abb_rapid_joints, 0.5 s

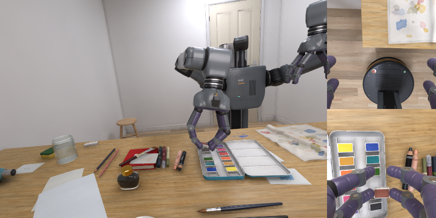R joints -55 141 41 54 -67 80 -83, 779 -440 63, 15 -22 -96, -8 -97 21, 17, tips 22 -19 175, 22 18 175, -22 22 176, -22 -23 176. L joints 120 40 -91 90 -66 108 -36, 528 92 207, 0 0 -100, 0 -100 0, 151, tips 22 88 176, 22 -88 176, -22 -88 176, -22 88 176. Torso joints 313. Camera 1244 -528 298, -97 -7 -22, -5 99 -11
T_ROB_R: MoveAbsJ [-54.6,140.9,41.3,53.6,-67.4,80.0,-82.5], vmax, fine, tool0;
T_ROB_R: g_MoveTo 17.4;
T_ROB_R: Set_thumb [22.1,-18.8,174.7];
T_ROB_R: Set_index [22.1,17.9,174.5];
T_ROB_R: Set_middle [-22.1,22.3,176.0];
T_ROB_R: Set_ring [-22.1,-22.6,175.8];
T_ROB_L: MoveAbsJ [120.1,39.9,-90.7,89.8,-66.3,108.2,-36.4], vmax, fine, tool0;
T_ROB_L: g_MoveTo 151.3;
T_ROB_L: Set_thumb [22.1,87.6,175.9];
T_ROB_L: Set_index [22.1,-87.7,175.9];
T_ROB_L: Set_middle [-22.1,-87.7,175.9];
T_ROB_L: Set_ring [-22.1,87.7,175.9];
Set_torso [313.0];

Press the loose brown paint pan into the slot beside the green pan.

T_ROB_R: MoveAbsJ [-55.0,141.7,41.4,53.5,-67.3,79.2,-82.8], vmax, fine, tool0;
T_ROB_R: g_MoveTo 17.6;
T_ROB_R: Set_thumb [22.1,-19.3,174.8];
T_ROB_R: Set_index [22.1,18.6,174.6];
T_ROB_R: Set_middle [-22.1,18.4,174.8];
T_ROB_R: Set_ring [-22.1,-18.2,174.8];
